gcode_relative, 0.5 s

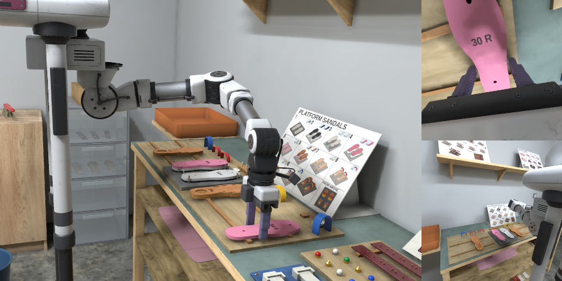R 559 -447 31, 0 0 -100, -4 -100 0, 64. Base. Camera 50 -1341 508, 37 90 -25, 93 -37 6

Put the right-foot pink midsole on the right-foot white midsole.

G91 G1 X0.0 Y0.1 Z-0.4 A0.0 B0.0 C0.0 S51.4
